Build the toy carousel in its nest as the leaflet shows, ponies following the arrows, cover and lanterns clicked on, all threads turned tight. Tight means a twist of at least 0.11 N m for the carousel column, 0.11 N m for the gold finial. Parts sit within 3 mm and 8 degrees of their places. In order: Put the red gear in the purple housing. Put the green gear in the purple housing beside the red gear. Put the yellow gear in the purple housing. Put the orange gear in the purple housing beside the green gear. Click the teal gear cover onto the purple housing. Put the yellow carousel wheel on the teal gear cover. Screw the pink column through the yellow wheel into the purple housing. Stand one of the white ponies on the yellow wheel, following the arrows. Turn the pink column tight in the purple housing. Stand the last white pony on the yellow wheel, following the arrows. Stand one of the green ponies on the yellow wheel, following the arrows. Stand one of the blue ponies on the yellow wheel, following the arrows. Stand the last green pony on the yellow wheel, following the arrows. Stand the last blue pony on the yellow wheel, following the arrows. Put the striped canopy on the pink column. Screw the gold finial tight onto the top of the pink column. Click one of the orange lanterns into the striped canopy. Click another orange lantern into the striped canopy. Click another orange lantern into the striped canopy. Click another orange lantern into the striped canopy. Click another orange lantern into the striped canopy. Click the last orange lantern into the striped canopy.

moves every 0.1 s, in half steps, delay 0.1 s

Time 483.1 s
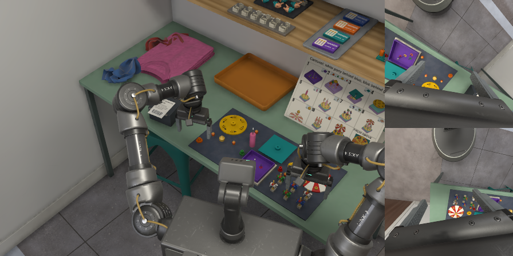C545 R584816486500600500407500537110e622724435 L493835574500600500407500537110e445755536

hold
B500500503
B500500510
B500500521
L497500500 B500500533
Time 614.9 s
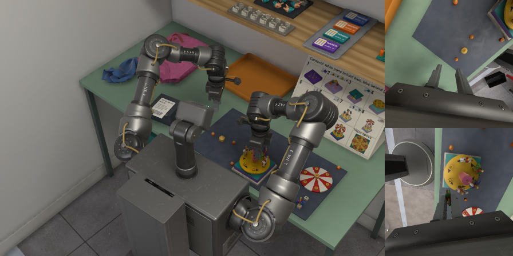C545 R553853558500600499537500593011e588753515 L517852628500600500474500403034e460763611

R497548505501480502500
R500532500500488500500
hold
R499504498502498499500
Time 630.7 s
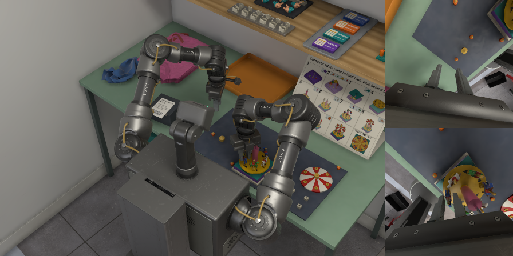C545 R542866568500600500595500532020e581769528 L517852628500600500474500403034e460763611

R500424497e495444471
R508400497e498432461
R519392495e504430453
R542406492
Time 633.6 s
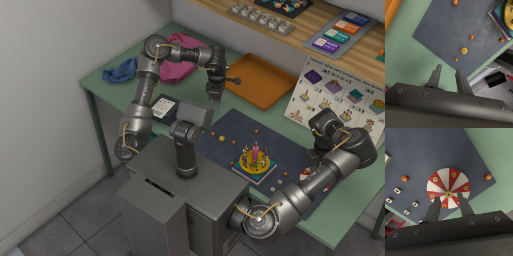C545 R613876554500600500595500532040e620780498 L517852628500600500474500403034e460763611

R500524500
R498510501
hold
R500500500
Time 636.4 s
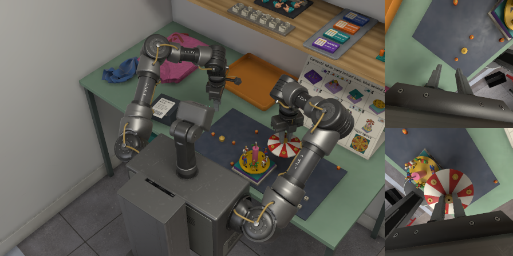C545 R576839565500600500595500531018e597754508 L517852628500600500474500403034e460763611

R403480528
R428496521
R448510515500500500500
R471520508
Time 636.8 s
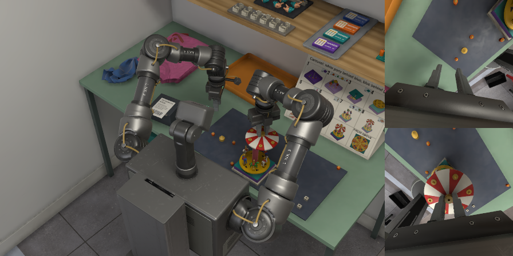C545 R557835570500600500596500529018e585752515 L517852628500600500474500403034e460763611

R488520504
R498514501
R502504499
hold
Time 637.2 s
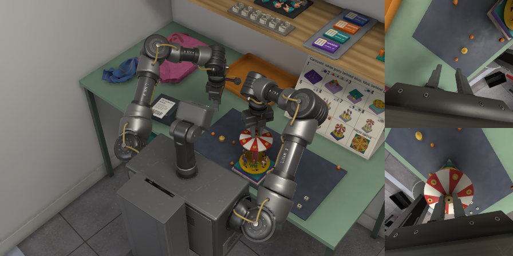C545 R553839572500600500596500529018e583754518 L517852628500600500474500403034e460763611

hold
hold
hold
hold
R500508500
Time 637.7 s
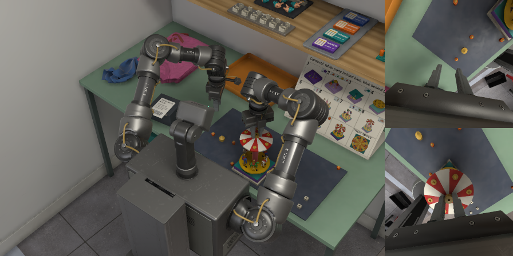C545 R553839571500600500596500529018e583754518 L517852628500600500474500403034e460763611

R501514502
R501518502
R501516502
hold
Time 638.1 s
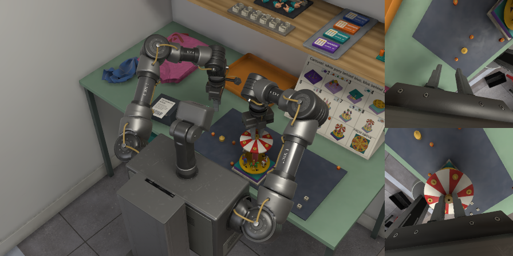C545 R553841572500600500596500529018e583755519 L517852628500600500474500403034e460763611

hold
hold
R500508500
R500518500
R500532500
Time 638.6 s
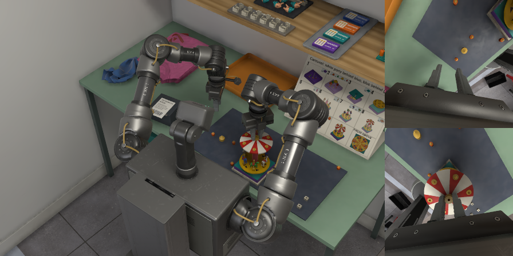C545 R553843572500600500596500529018e584756519 L517852628500600500474500403034e460763611

R500538500
R500534500
R500524500
R500512500
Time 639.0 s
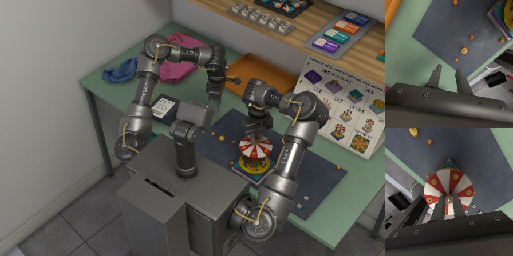C545 R553849572500600500596500529018e585760521 L517852628500600500474500403034e460763611

hold
hold
R500500500500500500513
hold
hold
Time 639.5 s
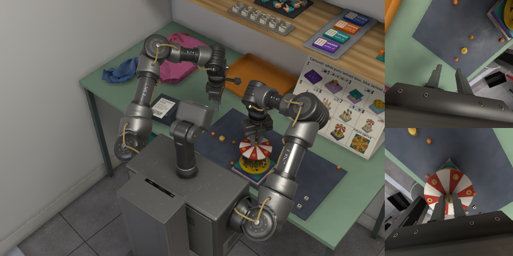C545 R553851571500600500596500529018e585761522 L517852628500600500474500403034e460763611

hold
hold
hold
R502490499 L501508494500490500500
R503476500 L503520488500478500510
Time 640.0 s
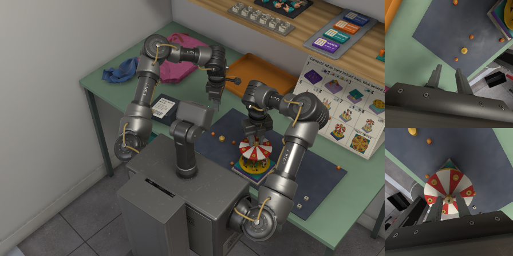C545 R553851572500600500596500529031e585761522 L517852628500600500474500403034e460763611

R510456497 L506540472500456500500
R522444493 L510558461500434500500
R548454483 L512574450500414500500
R574476475500498500500 L513578449500406500500e519556518
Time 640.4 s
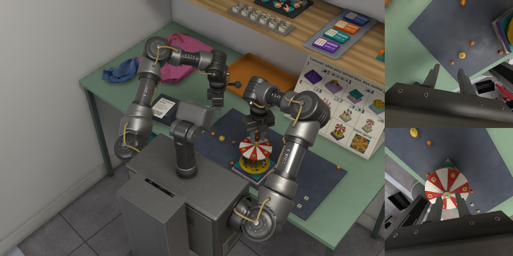C545 R555844571500600500596500529031e586757519 L518859624500600500500500400044e461768614

R602506465500496500500 L513572452500408500500e517552515
R618524463500494500500 L513558462500418500500e516544510
R623536459500490500500 L509540473500440500500
R623534459500488500500e565514447 L505524483500462500500
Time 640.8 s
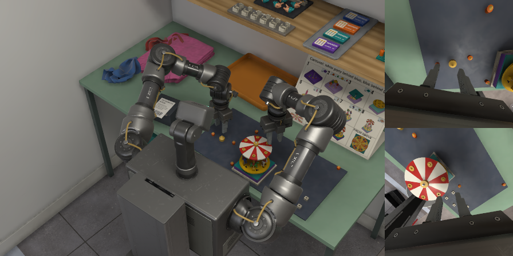C545 R573843565500600500595500531031e597756510 L521873615500600500557500418044e465778617

R614532461500486500500 L501512492500482500500
R601528466500486500500
R585524472500486500500
R567520478499488498500 L500500500499500498500
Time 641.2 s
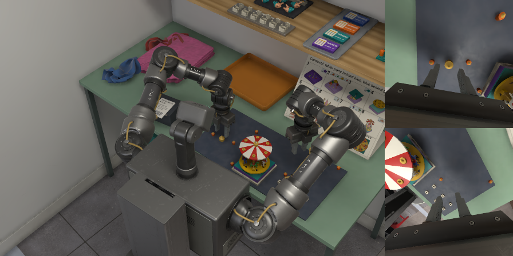C545 R595849558500600500592500539031e609759500 L521876613500600500570500429044e466781617

R544514485
R527508492500496500500 L497500500
R513502494500498500500 L497500500
hold
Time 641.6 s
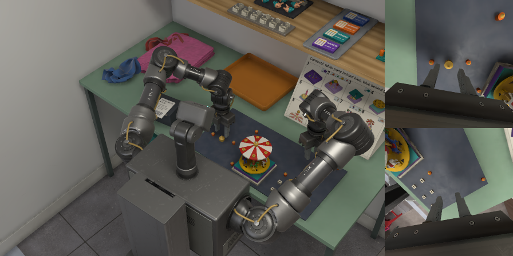C545 R605852555500600500590500545031e613761496 L521876613500600500570499429044e465782617

hold
hold
hold
hold
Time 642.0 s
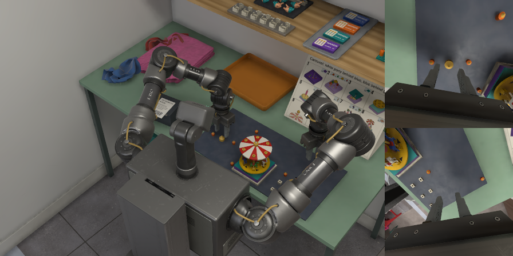C545 R606852554500600500589500545031e613761496 L521876613500600500570499429044e465782617

L500510500
L502522499
L502538499
L500546500
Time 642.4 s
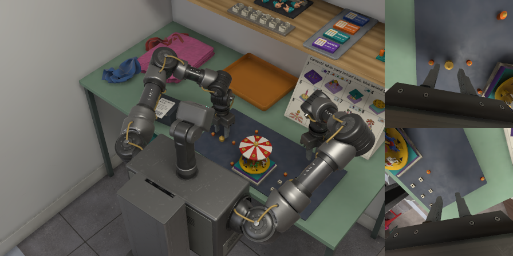C545 R606852554500600500589500545031e613761496 L521878613500600499570499429044e466783618

L499542498
L500528500
L500512500
L500504500
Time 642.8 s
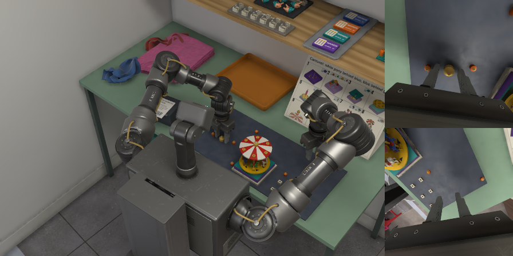C545 R606852554500600500589500545031e613761496 L521886613500600499570500429044e467788618

hold
L500500500500500500460
L500498500500500500460
L500498500501500502460
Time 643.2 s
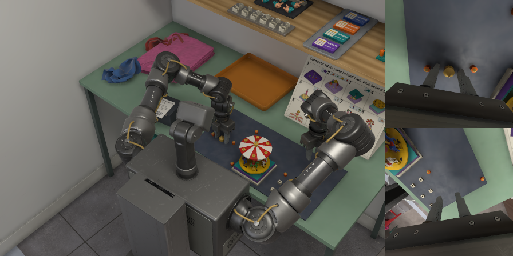C545 R606852554500600500589500545031e613761496 L521887613500600500570499429040e467789619

hold
hold
hold
L500490500
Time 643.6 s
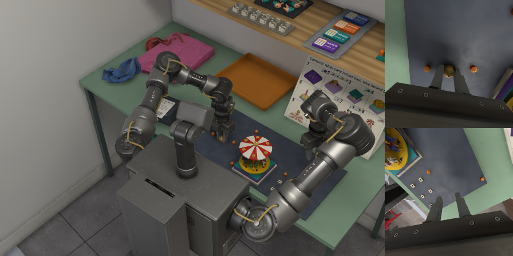C545 R606852554500600500589500545031e613761496 L521886613499600500570500429024e468788618

L500476497499498498500
L505454491499494498500
L514436482500484500500
L529422462501460502500e522450480
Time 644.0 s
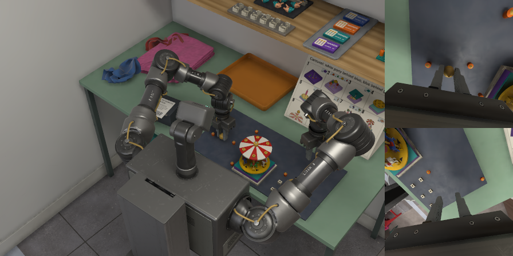C545 R606852554500600500589500545031e613761496 L522881612500600500572499431024e467786618

R500500500 L544418443500434500500e537450473
L554416430500410500500e548442464
L557418427500394500500e553440458
L557418427498386501500e555430447
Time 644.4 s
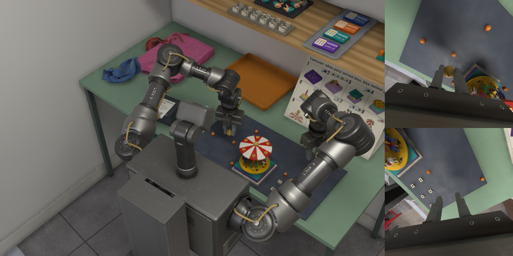C545 R606852554500600500589500545031e613761496 L530865601500600500596500471024e472776613

L556418425498384501500e552434444
L556418425500384500500e550432438
L554420427500384500500e547440437
L552426431500382500500e542444437
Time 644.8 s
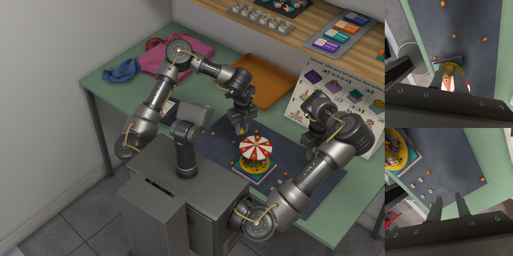C545 R606852555500600500589500545031e613761496 L541849587500600501589500546024e483763603

L547434437499382498500e537452438
L542454447499382498500e533466448
L534476456499384498500e531488465
L522508470498390501500e528504481
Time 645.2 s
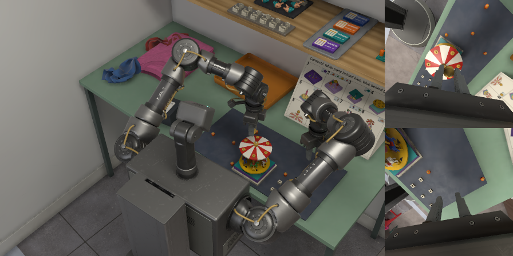C545 R606852554500600500589500545031e613761496 L550838575500600500530500595024e490753591

L515532483500400500500e523520497
L507538492500426500500e516526508
L502528496499450498500
L498512501499476498500
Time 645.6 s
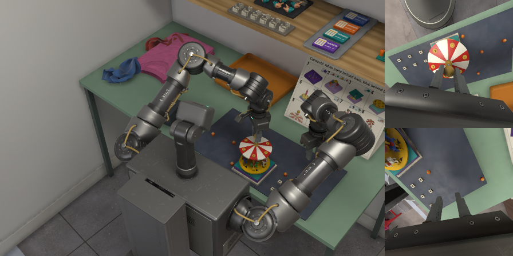C545 R606852555500600500589500545031e613761496 L553843571500600500471500596024e495756589

L498504501500490500500
hold
hold
hold
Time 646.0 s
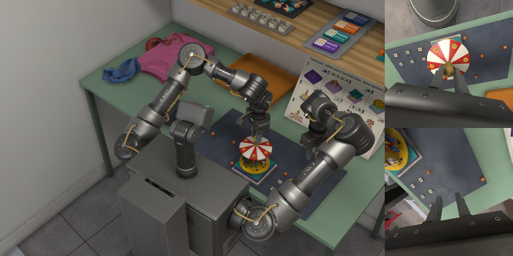C545 R606852554500600500589500545031e613761496 L553844571500600500464500593024e496758590

hold
hold
L499508498
L498516497
L499520498
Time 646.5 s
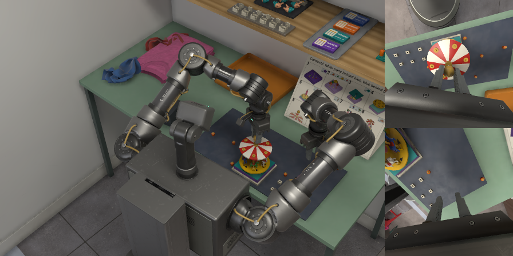C545 R606852554500600500589500545031e613761496 L553844571500600500464500593024e496758590

L499518498
hold
L500504500
hold
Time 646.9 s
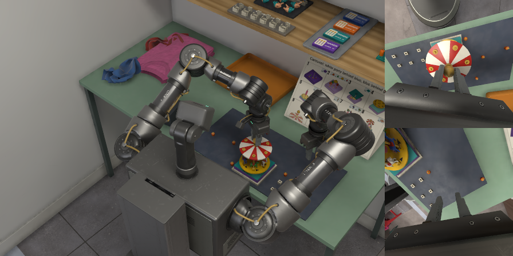C545 R606852554500600500589500545031e613761496 L553847571500600500464500593024e497760591

hold
L500502500500546500500
L500502500500590500500e497484490
L500502500500618500500
L500502500500622500500e496476482
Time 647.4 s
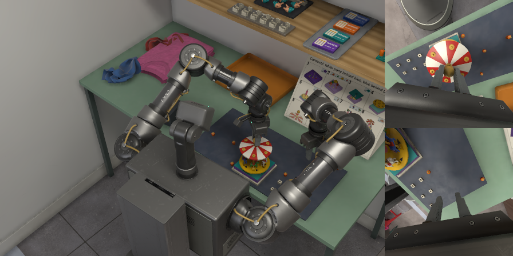C545 R606852554500600500589500545031e613761496 L553847571500600500490500600024e496759590

L500502500500620500500
L500502500500620500500
L500502500500620500500e500478480
L500502500500622500500
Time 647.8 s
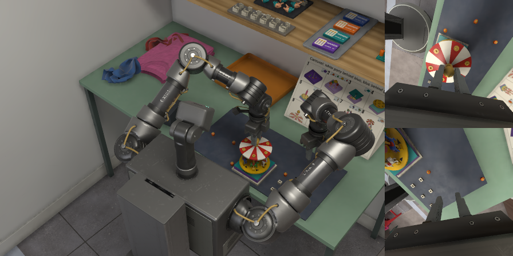C545 R606852554500600500589500545031e613761496 L553847571500600500565500576024e496755587

L500502500500622500500
L500502500500622500500e501478479
L500502500500622500500
L500502500500620500500
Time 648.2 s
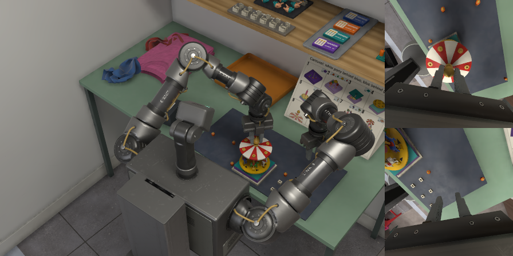C545 R606852554500600500589500545031e613761496 L553847571500600500600500504024e495750583

L500502500500620500500e502480473
L500502500500622500500
L499502498500620500500e502488483
L500502500500622500500
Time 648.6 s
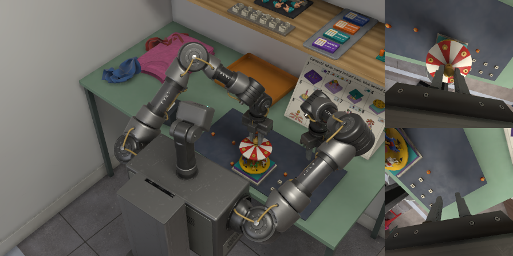C545 R606852554500600500589500545031e613761496 L553847571500600500572500430024e496746578

L500502500500622500500e502500499
L498502501500622500500
L498502501500620500500e500504503
L498502501500620500500e500500500
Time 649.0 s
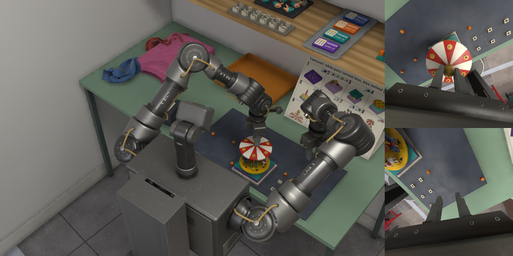C545 R606852554500600500589500545031e613761496 L553847571500600500498500400024e496745577

L500502500500620500500e501502504
L498502501500622500500e502500499
L498502501500622500500e501504504
L498500501500622500500
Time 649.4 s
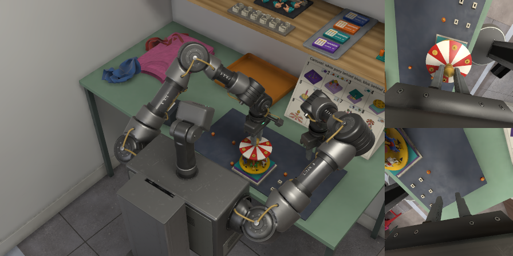C545 R606852554500600500589500545031e613761496 L553847571500600500427500432024e496745577

L500500500500622500500e501502504
L500500500500622500500
L500500500500620500500
L500500500500614500500
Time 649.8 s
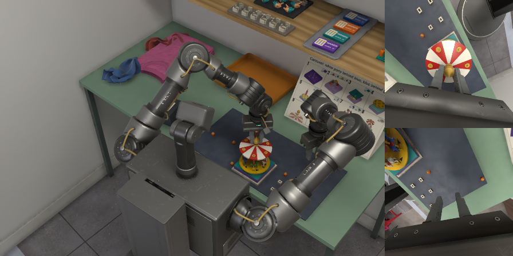C545 R606852554500600500589500545031e613761496 L553847571500600500400500506024e496745577

L500500500500578500500
hold
hold
hold
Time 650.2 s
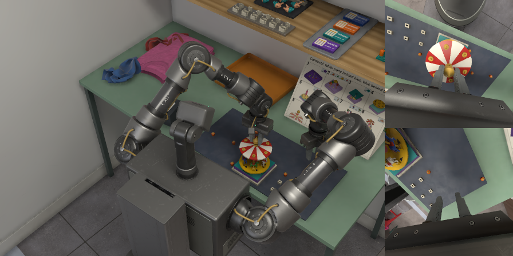C545 R606852554500600500589500545031e613761496 L553847571499600500418500557024e497743574

hold
L500500500500500500510
L500500500500500500508
hold
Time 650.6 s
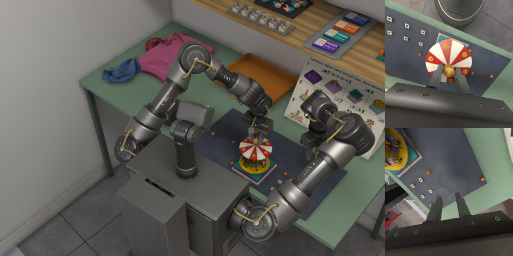C545 R606852554500600500589500545031e613761496 L553847571500600500418500557034e497743573

hold
L500500500500476500500
L500500500500432500500
L500500500500394500500
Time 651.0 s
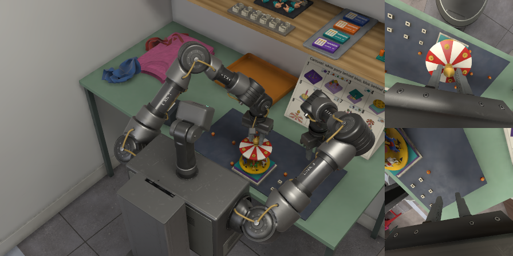C545 R606852554500600500589500545031e613761496 L553847571500600500413500549032e497743574

L498500501500378500500
L498500501500376500500
L500500500502376499500
L500500500502378499500
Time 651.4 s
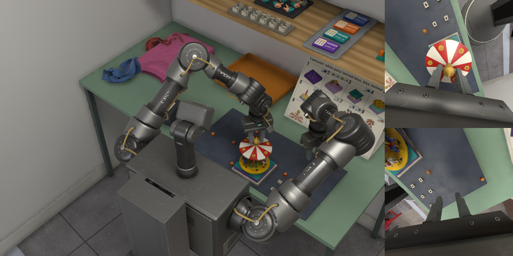C545 R606852554500600500589500545031e613761496 L553847571500600500404500471032e496747579

L500500500500376500500e499518518
L500500500500376500500
L500500500500376500500
L499500498500376500500
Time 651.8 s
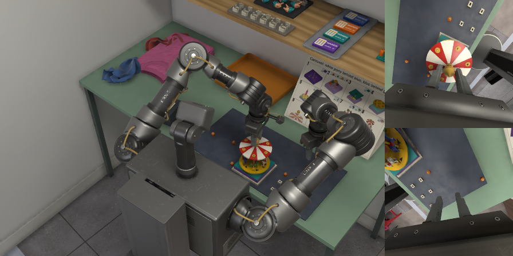C545 R606852554500600500589500545031e613761496 L553847571500600500456500410032e496751584

L500500500500376500500
L500500500500376500500
L500500500500374500500e504520515
L500500500500374500500
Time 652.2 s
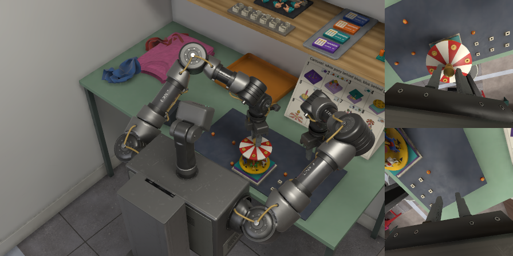C545 R606852555500600500589500545031e613761496 L553847571500600500537500407032e496756588

L500500500500376500500
L500500500500376500500
L500500500500376500500e502512506
L500500500500376500500e502500499
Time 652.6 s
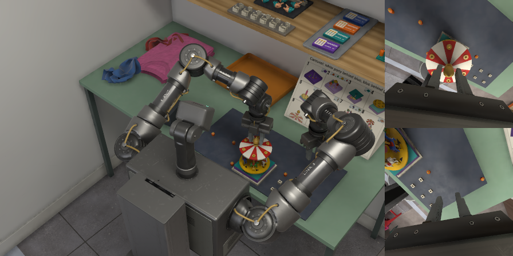C545 R606852554500600500589500545031e613761496 L553847571501600500594499465032e496760591

L499500498500376500500
L499500498500378500500e500498497
L500500500498376501500
L498500501498376501500e500498497
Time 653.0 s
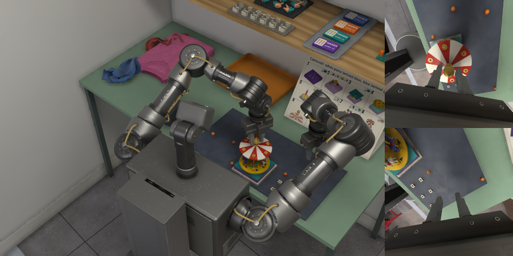C545 R606852554500600500589500545031e613761496 L553848571500600500589499546032e496761592

L500500500500376500500e500498500
L499500498500400500468
L499500498500444500500
hold
